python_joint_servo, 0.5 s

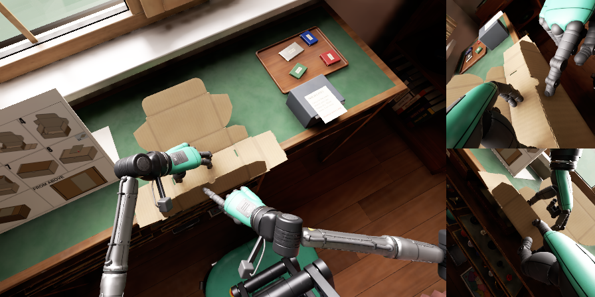R joints 2 25 -52 117 -10 -63 39, 325 5 791, 6 2 -100, 92 39 6, 0, tips 32 83 87, 25 146 94, 5 40 64, -10 37 59, -21 38 54. L joints 34 20 -39 73 67 -70 -64, 480 59 796, 0 -1 -100, -8 100 -1, 76, tips 14 0 124, 24 -92 125, 6 -90 124, -10 -41 64, -21 -39 57. Torso joints 327. Base. Camera 256 43 1476, 34 -12 -93, -45 -89 -5
right.servo_j([0.034, 0.439, -0.916, 2.036, -0.174, -1.091, 0.674])
right.gripper.move(0.000)
right.move_thumb(0.032, 0.083, 0.087)
right.move_index(0.025, 0.146, 0.094)
right.move_middle(0.005, 0.040, 0.064)
right.move_ring(-0.010, 0.037, 0.059)
right.move_little(-0.021, 0.038, 0.054)
left.servo_j([0.601, 0.354, -0.689, 1.274, 1.173, -1.215, -1.118])
left.gripper.move(0.076)
left.move_thumb(0.014, 0.000, 0.124)
left.move_index(0.024, -0.092, 0.125)
left.move_middle(0.006, -0.090, 0.124)
left.move_ring(-0.010, -0.041, 0.064)
left.move_little(-0.021, -0.039, 0.057)
torso.move(0.327)
base.move(0.000, 0.000, 0.000)

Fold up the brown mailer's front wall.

right.servo_j([-0.099, 0.610, -0.922, 2.150, -0.255, -0.980, 0.753])
right.move_index(0.027, 0.141, 0.100)
left.servo_j([0.599, 0.345, -0.695, 1.243, 1.173, -1.209, -1.136])
left.gripper.move(0.077)
left.move_thumb(0.015, -0.001, 0.124)
left.move_index(0.024, -0.093, 0.125)
left.move_middle(0.006, -0.092, 0.125)
left.move_little(-0.021, -0.039, 0.058)
